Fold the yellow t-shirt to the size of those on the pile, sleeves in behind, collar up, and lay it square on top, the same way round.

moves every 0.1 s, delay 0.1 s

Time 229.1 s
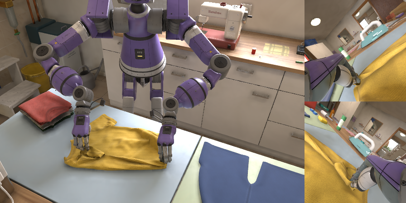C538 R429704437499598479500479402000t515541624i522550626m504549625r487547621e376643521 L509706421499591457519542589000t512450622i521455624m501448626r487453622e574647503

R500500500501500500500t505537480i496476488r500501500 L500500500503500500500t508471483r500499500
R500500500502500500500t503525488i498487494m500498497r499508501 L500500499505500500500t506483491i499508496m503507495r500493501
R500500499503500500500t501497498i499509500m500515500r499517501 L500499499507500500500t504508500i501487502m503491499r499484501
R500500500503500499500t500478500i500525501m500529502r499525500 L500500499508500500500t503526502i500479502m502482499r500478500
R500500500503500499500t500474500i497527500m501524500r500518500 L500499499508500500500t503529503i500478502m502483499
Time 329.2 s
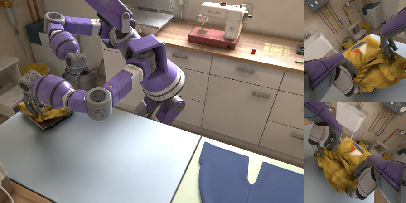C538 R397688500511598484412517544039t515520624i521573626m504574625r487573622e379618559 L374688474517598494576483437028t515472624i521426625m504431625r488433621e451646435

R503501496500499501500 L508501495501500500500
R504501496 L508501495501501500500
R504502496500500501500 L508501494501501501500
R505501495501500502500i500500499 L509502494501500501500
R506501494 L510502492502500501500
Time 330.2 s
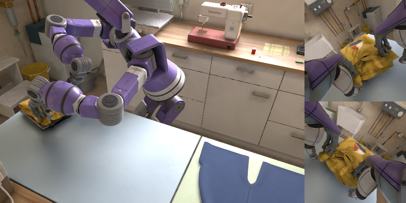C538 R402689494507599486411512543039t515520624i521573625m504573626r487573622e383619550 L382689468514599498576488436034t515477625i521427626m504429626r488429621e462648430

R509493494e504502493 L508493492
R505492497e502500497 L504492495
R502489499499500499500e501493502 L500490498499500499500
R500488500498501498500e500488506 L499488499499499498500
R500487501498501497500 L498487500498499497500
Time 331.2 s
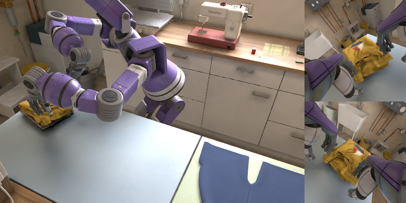C538 R406678492513597481412520544038t515520624i521573625m504573625r487573622e384614552 L385678464521598493575480438038t515480625i521426626m504427626r488426621e460641430

R499493501499500498500 L499493501
hold
R500500500
hold
L499500500
R496500503500500501500 L495500503
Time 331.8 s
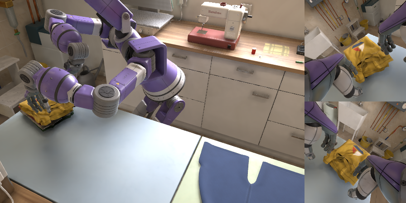C538 R406675493516596479413524544038t515520624i521573625m504573625r487573622e383613555 L384675465523597491575476439038t515480625i521426626m504427626r488426621e458639431

R491500506501500502500 L491500507501501501500
R487500509501499502500 L488500510502501502500
R486500510501499502500 L486500511502501502500
R485500511502499502500 L485500511502501502500
R483500513502499503500 L484500513502502503500
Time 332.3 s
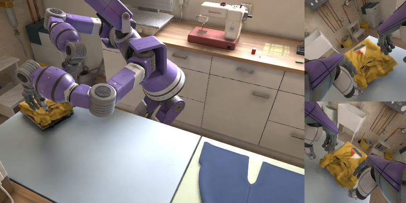C538 R401675496514597480412521543038t515520624i521573625m504573625r487573622e381613558 L379675468521597492575479438038t515480625i521426626m504427626r488426621e454639433

R482500513502499503500 L483500514503501503500
R481500514502499503500 L482500515503501503500
R480500514503499503500e499489515 L481500515502501503500
R479500515503499504500e501484516 L480500516502501504500
R477501516503500504500e499489517 L478501518503500504500
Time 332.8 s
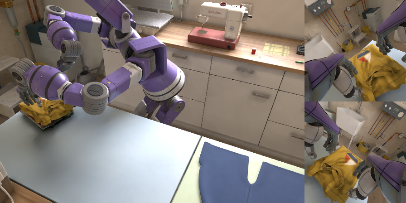C538 R391675503509598485410515542038t515520624i521573625m504573625r487573622e379611566 L370675476517599496575485435038t515480625i521426626m504427626r488426621e446641437

R475503517503500504500 L477504520503500504500
R473506518503500504500 L476507521503500504500
R474508517503500504500 L477508520503500504500e486503512
R479510514502500503500 L481510517502500504500
R485511510502500502500 L486511512501500503500
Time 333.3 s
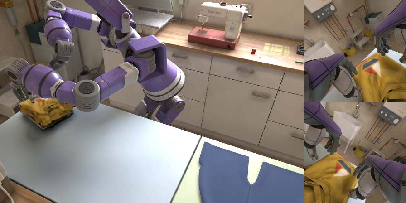C538 R378677512502599490410506542038t515520624i521573625m504573625r487573622e377609575 L358677486510599502575494434038t515480625i521426626m504427626r488426621e438642444

R491512506501500502500 L492512507501500502500
R495513503 L495513504
R497514502501500501500 L497514502501500501500
R497515502 L498515502
R498516501 L499516501
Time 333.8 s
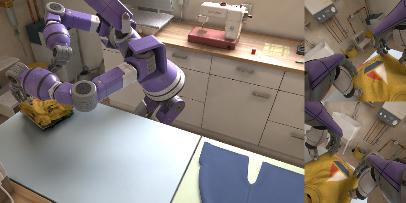C538 R373683516499600492409503542038t515520624i521573625m504573625r487573622e375613577 L353683491507600504575497434038t515480625i521426626m504427626r488426621e435646447

R499516501 L499516501500499501500
R500514501 L499514500
R500512500 L500513500
R500508500500500501500 L500508500
Rm500501501 L500504500
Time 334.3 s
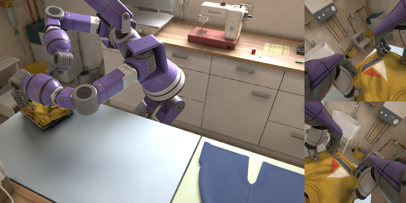C538 R372691516499600493409502542038t515520624i521573625m504573625r487573622e374617576 L353691491506600504576498435038t515480625i521427626m504427625r488426621e435650447

Lm500499500
Ri500500501 Lt501500500
Rm500502501 Li500500499
Ri501500501
hold
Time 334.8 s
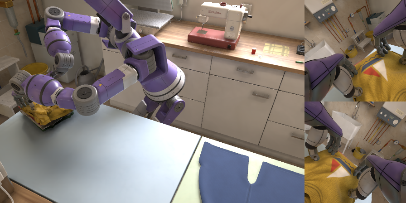C538 R372691516498600493409501542038t515520624i521573626m504572625r487573622e374618576 L353691491506600504576498435038t515480624i521427625m504427625r488426621e436651447

hold
Rm500503501
Rt500501500i500500499 Li500500501m500498501
R499501500 L500501500
L499501501
R498501501 L498501501
R498501502 L498501501
R497501502e500497503 L498501502
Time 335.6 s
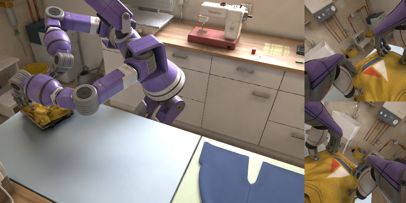C538 R372691516498600493409501542037t515521624i521573625m504573625r487573622e374618576 L352691491506600504576498435038t515480624i521427626m504427626r488426621e435650447

R496501502i499500500m499504501e500497503 L497501503
R496501503t501500500 L496502503
R496501503m499504502 L496502503m499499500
R497501503i500501501
hold
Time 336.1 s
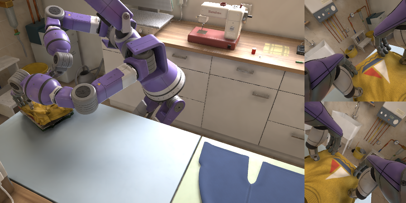C538 R371691517498600493409502542038t515520624i520573625m504573625r487573622e374617577 L351691492506600504576498435038t515480625i521427626m504427625r488426621e434650449

Rm500504501
Lm500499500
Rt499500500
Lt500499499i500499499m501499500
Ri501500500
hold
Lt499499500
hold
Ri500501499 Li500499501
Rm500504500
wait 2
Rm500504501 Lt500499501
hold
Ri499500501
Lt500499500m499499501
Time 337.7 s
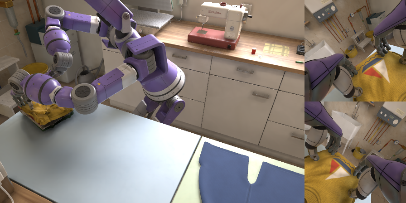C538 R371691518498600493409501542039t515520624i521574625m504574625r487573622e374617577 L351691492506600504576498435038t515480625i521427625m504426625r488426621e434650449

Rm500503501 L499501501
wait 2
Lm500499500
hold
Lt500499499
Rt499499500i501500500 Lm501499500
R499500500t500501500i500499500m500500501r500497500 L499500500t500496499i500501500m501500500r500504500
R498497500500501499500t501509499i500494499m500498500r500495500 L499497500t501489498i500506499m500503499r500506500
R498494500500502499500t501520496i500488498m500495499r500495500 L499494499500499500500t502480496i500511498m500506499
R499491500499503499500t502525493i500485496m500493498r500496500 L498492499500498499500t502476493i499513497m500507498
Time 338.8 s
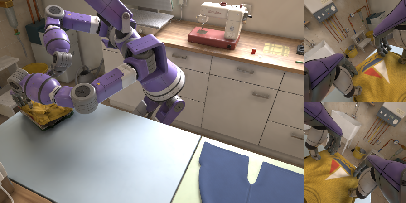C538 R370690518499600493410502543032t515525624i521570625m504572625r487570622e374616578 L351690492506600504576498435029t516473623i521430625m504428625r488431621e434650449

R499491500t501516496i500490498r500496500 L498491500499497499500t501485496m500506499r500503500
R498492501499501499500t500502500i500497500m500496500r500495500 L497491501499498499500t500498500i500503500r500504500
R496493503499501498500t499493503i500502502r500495500 L496493503499499498500t499507503i500498501r500505500
R494494505498501498500t498482505i500510503m500502502r500503500 L493494505499500498500t498521506i501489503m500495502r500495500
R490495507498500498500t499483504i500511502m500505502r500507500 L490495508498500497500
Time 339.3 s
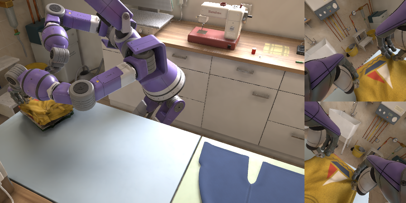C538 R369686518501600491411505546009t516539621i521560624m504565624r487563622e374615580 L349686493508600503578495437008t516460621i520439624m504435624r488436621e432647450

R489496509498500497500m500505501 L489496509497500497500
R493498506 L493498506
Rt500498500 Lt500502500
hold
hold
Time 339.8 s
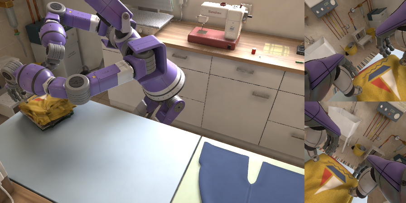C538 R366685521504599488412509546032t515524625i521570626m504571626r487570622e374615586 L346685496511599500578491437031t515476625i521430626m504430625r488429621e427645456

R498500502499500499500 L498500502500500499500
R495501504 L497501503499500498500
R493502505498500498500 L495502504498500498500
R492503505498500498500 L495503504498500498500
R493504504499499498500 L495504503
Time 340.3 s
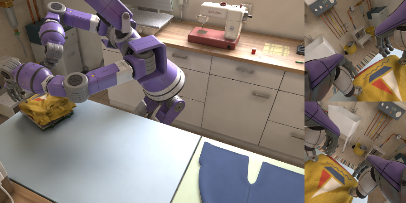C538 R364685522506599486412512546032t515524625i521570626m504571626r487570622e374616589 L344685497514599498577488438032t515477625i521430626m504430625r488429621e425644459

R495505503499500499500 L496505502499500499500
R497506502499500499500 L498507501
R499508501 L499508501
R499509501 L499509501
R499509501 L499509501
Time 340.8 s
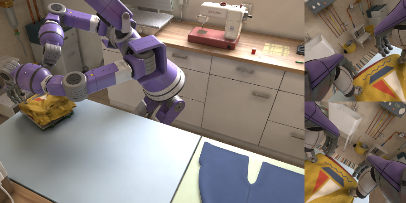C538 R362689523508599485412514545032t515524625i521570626m504571626r487570622e373618591 L343689497515599497577486438032t515477625i521430626m504430625r488429621e423645462

R499509501501500501500 L499509500
R500509500 L500508500
L500506500
R500503500
R500501500 L500501500
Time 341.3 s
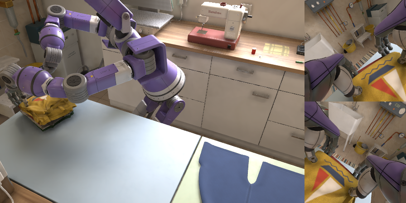C538 R362692524507599486412513545032t515524625i521570626m504571626r487570622e373620590 L343692498515599497577486438032t515477625i521430626m504430625r488429621e423647462

hold
Rt500502500i500498500m500499500r500498500 Lt500497500i500502500m500501500r500501500
R501501499499500499500t500506500i500494500m500495500r500494500 L501501499t500494500i500506500m500505500r500504500
R503501499498500498500 L502501498499500498500t500494500
R503501499498500498500t500505500i500494500m500495500r500494500 L502501498498500497500t500494500i500506500m500505500r500504500
R503501498498500498500t500505500i500494500m500495500r500494500 L502500498498501497500t500494500i500506500m500505500r500504500
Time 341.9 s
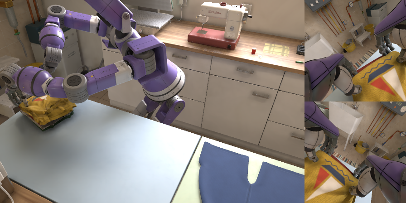C538 R363692523509598484412515545023t515528625i521565626m504566625r487565622e372620591 L344692497517599496577484438023t515473625i521435626m504435625r488433621e423647462

R503501498498500497500t500505500i500494500m500495500r500494500 L502501498498500498500t500494500i500506500m500505500r500504500
Rt500505500i500493500m500494500r500494500 L502501498498500498500t500494500i500507500m500506500r500504500
R502501499499500498500t500506500i500492499m500494500r500494499 L502501498t500493499i500507499m500506499r500504500
R502501499t500506500i500491499m500494500r500494499 L502500498499500499500t500493499i500508499m500506499r500504500
R502501499t500508499i500491499m500493499r500494500 Lt500493499i500508499m500506499r500504500
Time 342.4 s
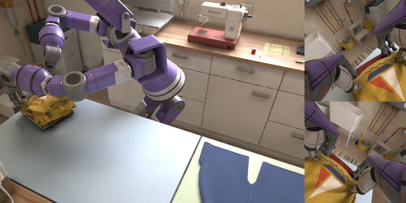C538 R364692523513597481413520544012t515532625i521559627m504560626r487556622e372621592 L345692496520598493576480438011t515467625i522442626m504442626r488439621e422646463

Rt500509499i500491499m500493499r500495500 Lt500493499i499508499r500504500
R502501499t500504499i499495498m500493499r500495500 Lt500498499i499503498m500506499r500504500
Rm500493499r500495500 Li499503498m500506499r500505500
R502501499m500493499 Lm500506500r500505500
Rt500510498i500495499m500497499 L501500499m500506499r500505500
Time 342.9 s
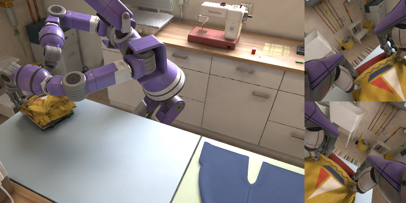C538 R364692522513597481413520544006t515532626i521552626m504553627r487548622e372621592 L345692496520598493576479439008t515468625i521444626m504447626r488445622e423645463

Rt502525492i499487495m501494496 Lt500494499m500503499r500506500
Rt504538484i498479491m501491494 L500500499t502479493i499511496m501506496r500506500
R501501500t505544478i497474487m501488493 Lt503466486i499518492m501510494r500504500
Lt505461480i498523489m501512493
hold
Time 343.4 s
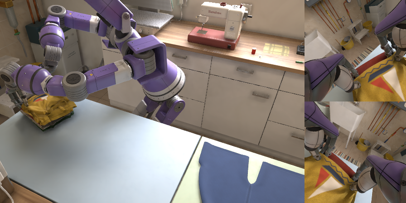C538 R364692522513597481413520544002t515534626i521550626m504552626r487547622e372621592 L345692496520598493576479439002t516464624i524446626m503449626r488453622e423645463

Lm503512494
Lt504463481
Li497524489m502512494
hold
hold
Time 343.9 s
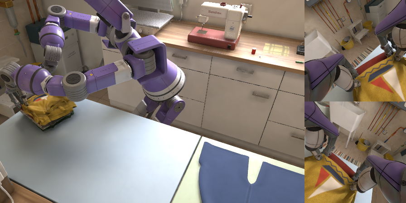C538 R364692522513597481413520544002t515534626i522551626m504552626r487547622e372621592 L345692496520598493576480439001t517463624i522445626m509449626r488453622e423645463

R500501500
R499500500 L499499500
R499499501 L498498501t503463480
R498498502 L497498502
R497498503 L497498502
R496499503 L496498503
R495500504m501487493 L495499504
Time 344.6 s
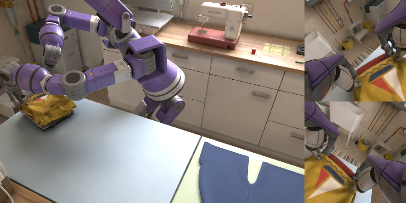C538 R364691523513597481413520544002t515534626i522551626m504552626r487547622e373620593 L344691496521598493576479439001t517463624i521445626m508449626r488453622e422645464

R495500504 L494500505
R495500504 L494500505
R495500504t505543477 L494500504
R495500504 L494500504
R495500504 L494501504
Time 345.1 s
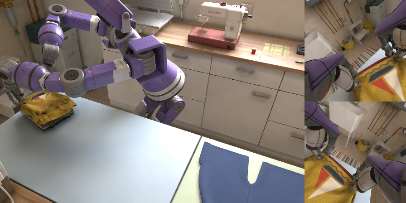C538 R361691525513597481413520544002t515535626i522551626m503552626r487547622e373621596 L341691499521598493576479439001t517463624i521445626m508449626r488453622e420644468

R496500503t505543478 L495501504
R497500502 L497500503
hold
hold
hold
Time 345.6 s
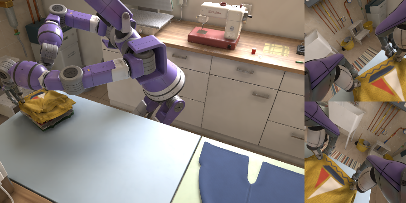C538 R359691526513597481413520544002t515535626i522551626m503552626r487547622e373621597 L340691500520598493576479438001t517463624i521445626m508449626r488453622e418644472

R500501500501500502500t504539481i497478489m501490494r500502500 L499501500502500502500t502467484i498521490m497512493r500498500
R499501500503500504500t502519492i499497498m501502498r500508500 L499501501503500504500t500485493i499506496m496499498r500492500
R499501501504500505500t500494499i500513501m501512500r499517500 L499501500504500505500t498508499i500487500m496485499r499482501
R498501501504500505500t500485499i499518500m501516500r500518500 L498501501504500505500t498516500i500482500m496480500r500480501
R498501501503500504500t500482499i499519499m500516499r501518500 L498501502503500504500t498520501i500483499m497482499r501486500
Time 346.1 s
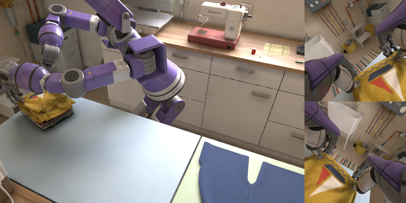C538 R359691527507599485412513545010t515534624i521559627m504560625r486559622e373620595 L339691500515599497577486438010t516464623i521439626m505440625r487441622e420645469

R497500501503500503500t500485499i500513498m500511499r501510499 L498501502503500503500t499514501i500491499m499490500r501491499
R497500502503500503500t500490499i500504499m500505500r501506499 L498500502503500503500t500504501i500498500m500497500r500494499
R497500501503500503500t500498501r500502500 L498500501503500503500
R498500501502500503500t500503501 L498500502502500503500t500498500m500501500
R497500502502500503500t500505501 L497500502502500503500i500501500
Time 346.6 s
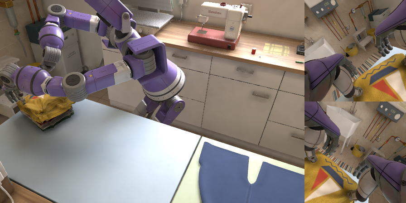C538 R357691527502600490411506545041t515517624i521573625m504573625r487573622e373620592 L338691502509600502578494437038t515480625i521427626m504427625r488427621e421648466

R497501502502500503500 L497500503502500502500
R497501502t499503500e501496498 L497501502501500502500
R498500501t499503500 L498501502t500499500
hold
hold
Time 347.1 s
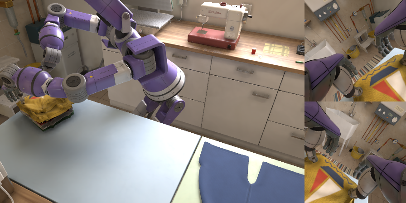C538 R356691528499600492411502545037t515521625i521573625m504573625r487573622e373618591 L336691503505600504578498437037t515479624i521427626m504427625r488427621e422649465

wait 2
R500497500 L500496500
R500493500 L500493500t500498500
R500490500 L500490500e500492498
R500489500t500499500 L501489499t500500499e499492498
R501488499 L501487498t500501500e500492498
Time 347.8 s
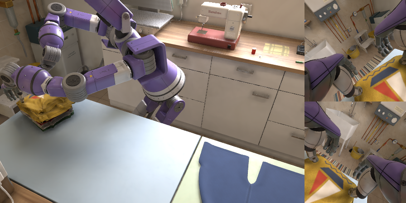C538 R356689528499600492411502545035t515522625i521573625m504573625r487573622e373617592 L336689503506600504578498437036t515478624i521427626m504427625r488427621e422647465

R503487497 L503487498e501493496
R508486494499500499500 L507486494500500498500
R514484490499500498500 L512484489499500497500
R520485486498500497500 L517485485497500497500
R524488483497500496500 L522488482497500496500
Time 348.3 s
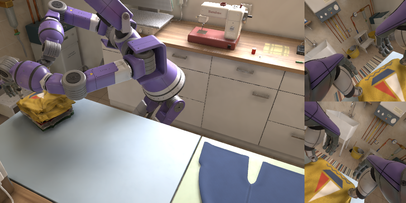C538 R359682526500600491411504545037t515521625i521573625m504573625r487573622e374613591 L339681500507600503578496437037t515479624i521427626m504427625r488427621e423643462

R525493482497500496500 L523492481497500496500
R524496482497500496500 L522496481497500496500
R525498482497500496500 L523498480497500496500
R525498481497500496500 L524498480498500496500e516496481
R526498480498500496500 L526498480498500496500e518494480
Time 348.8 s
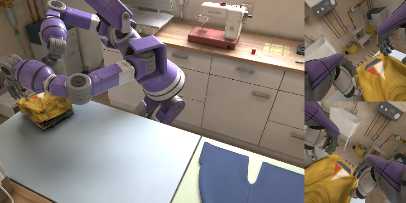C538 R372678517506599486412512545037t515521625i521573625m504573625r487573622e375612583 L351678490514599497577488438036t515479624i521428626m504427625r488427621e430641452

R526498480498500496500 L526499480498500496500e519497481
R526499481498500497500 L525499480498501496500
R525500481497500497500 L525499480497501496500
R523500482498500497500e506496481 L524499482498500497500
R523500483498500497500e506498481 L523500482498500497500
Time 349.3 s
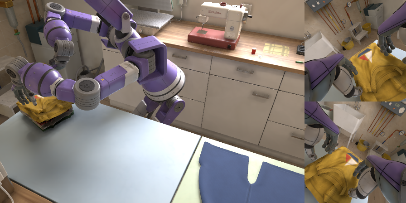C538 R386677506512598482413519545037t515521625i521573625m504573625r487573622e377611572 L365677479520598493576480438036t515479624i521428626m504427625r488427621e440640442

R521500484498500498500e505500483 L520500484
R517500487498500498500e504502486 L517500487499500498500
R510500492e503499492 L510500492
Re501500497
hold
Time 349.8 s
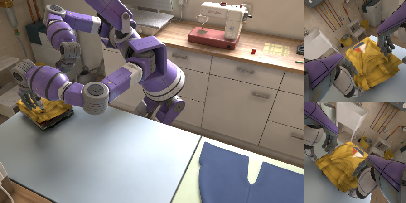C538 R395677498516596479413524544037t515521625i521573625m504573625r487573622e380611564 L374677472523597491575476439036t515479624i521428626m504427625r488427621e448640436

hold
hold
hold
R498502503 L499502503
R497504507 L498504507499500500500
R496506509 L498507510
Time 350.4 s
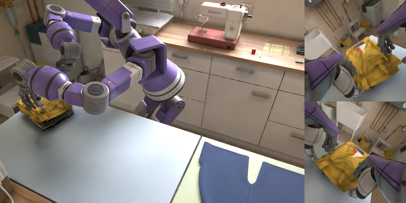C538 R395677499516596479413524544037t515521625i521573625m504573625r487573622e379611564 L374677472523597491575476439036t515479624i521428626m504427625r488427621e448640436

R496508509501500500500 L498508510
R496510507 L498510508
R497511505 L497511505
R497512504 L498512503
R498513502 L498513502
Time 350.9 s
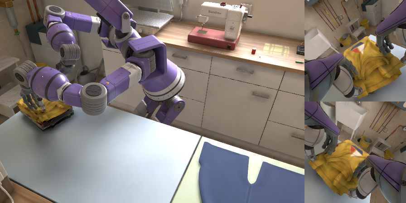C538 R393682503516597480413523544037t515521625i521573625m504573625r487573622e378613567 L373682476523597490575476439036t515479624i521428626m504427625r488427621e446642438

R499514501 L499514502
R499514501 L499513501
R499512501 L500511500
R500510500 L500510500
L500506500
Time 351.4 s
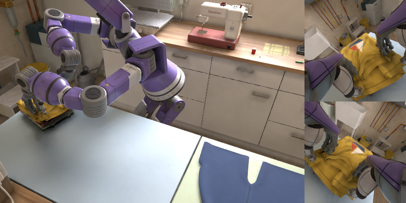C538 R392688504516597480413523544036t515521625i521573625m504573625r487573622e376617567 L372688477523597490575476439036t515479624i521428626m504427625r488427621e446645438

R500502500
hold
hold
R500501499 L500501499
R500502499 L500502499
R501502499 L501502499
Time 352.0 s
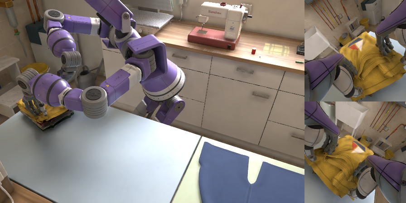C538 R393690503516597480413523544036t515521625i521572625m504572625r487573622e376618567 L372690477523597490575476439036t515479624i521428626m504427625r488427621e446646438

R502501499 L502501498
R503501498i501500500m500501501 L502501497
R503501496 L503501497
R504501495 L504500496
R505501495 L505500495
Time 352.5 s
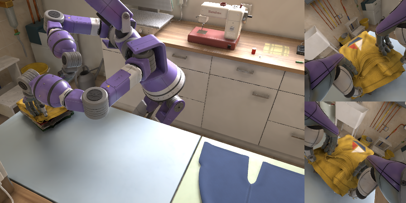C538 R393690503516597480413523544036t515521625i522572625m504573625r487573622e377618566 L373690476523597490575476439036t515479624i521428626m504427625r488427621e447647437

R506501495 L505501495i499500500m500501500
R505501494i499499501 L505501495
R504501496
R502501498i499499500
L500500500
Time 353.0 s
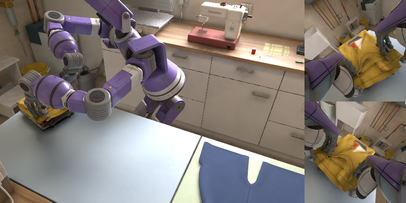C538 R396690501516597480413523544036t515521625i521572626m504573626r487573622e378618563 L376690474523597490575476439036t515479624i520427626m504428625r488427621e449647436

Rm500499500 Li500501499m500499500
hold
Li501501500
R501501499 L501501499
R502501498i501501500 L502501498
R503501497 L503502497
R504501497 L504501497
R504501497 L504501497
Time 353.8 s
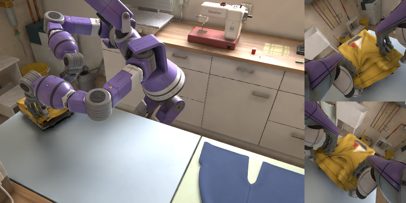C538 R396690500516597480413523544036t515521625i521572626m504572625r487573622e378619562 L376690473523597490575476439036t515479624i521427625m504427625r488427621e450647435

R504501497 L503501497
R503501496 L503501497m500501500
R503501496 L504501496i499501500e504496497
R503501496 L504501496
R504501496i499499500 L504501496
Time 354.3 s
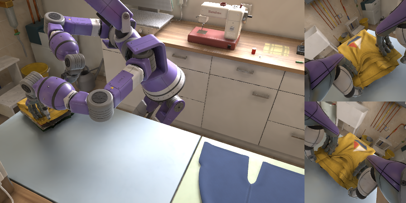C538 R398691498516597480413523544036t515521625i522573626m504572625r487573622e379619560 L378691472523597490575476439036t515479624i521427625m504428625r488427621e452647434

R504501496i499499499 L503501496i500502500
R503501496 L503501496
hold
R501501499i500499500 L501501499
Lm500499500
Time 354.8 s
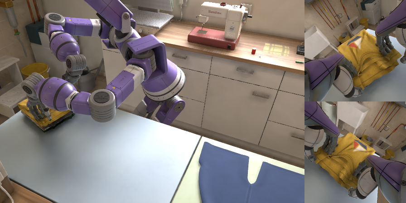C538 R400691497516597480413523544036t515521625i521572625m504572625r487573622e379619558 L379691470523597490575476439036t515479624i521428626m504428625r488427621e454646433

Li500500499
hold
R500500500i500500501m500501500 L500500500
R500498500 L500498500
R500495500 L500495500m500499501
R500493500 L500492500i500500501
R499491500 L499490501
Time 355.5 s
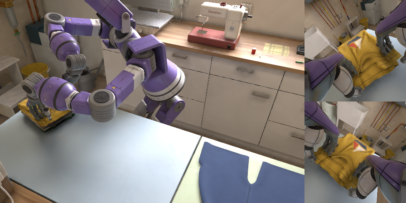C538 R400690497516597480413523544036t515521625i521572626m504572625r487573622e379619558 L380690470523597490575476439036t515479624i521428625m504428625r488427621e454646433

R499489501e501491504 L499488501
R498487501e502490503 L498487501m500501499
R499486501 L498486501
R498484501 L497484501
R498484503500500499500 L496483501499500500500
